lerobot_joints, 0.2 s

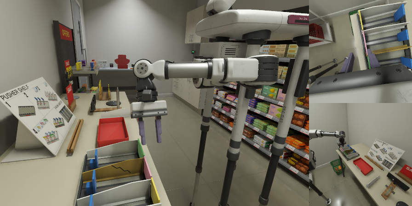R joints -96 103 88 116 -81 -97 65, 576 352 132, -5 40 -92, 99 10 -1, 40. Torso joints 664. Base. Camera 655 819 404, -17 -94 -30, -98 17 3
{"j1.pos": -96.1, "j2.pos": 102.6, "j3.pos": 87.6, "j4.pos": 116.2, "j5.pos": -81.2, "j6.pos": -97.4, "j7.pos": 64.9, "grip.pos": 36, "t1.pos": 664.3, "forward.pos": 0.0, "left.pos": 0.0, "turn_left.pos": 0.0}

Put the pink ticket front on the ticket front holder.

{"j1.pos": -96.2, "j2.pos": 101.1, "j3.pos": 90.1, "j4.pos": 112.4, "j5.pos": -77.9, "j6.pos": -94.9, "j7.pos": 68.8, "grip.pos": 36, "t1.pos": 665.0, "forward.pos": 0.1, "left.pos": 0.1, "turn_left.pos": 0.0}
